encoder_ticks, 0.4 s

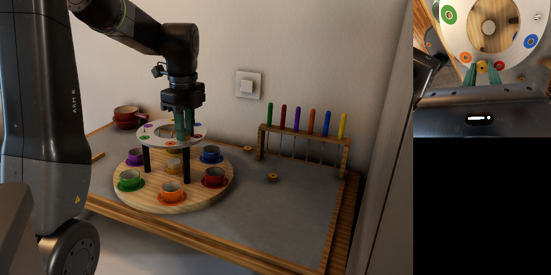R joints 29 21 91 0 68 -69, 398 -266 177, 0 -1 -100, 64 -77 0, 24. Torso joints 462. Base. Camera -337 -146 511, 88 -21 -42, -23 -97 -1
2381,2290,3081,2043,2822,1263,24,462,0,0,2048

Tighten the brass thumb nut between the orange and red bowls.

2381,2290,3081,2043,2820,1851,15,462,0,0,2048
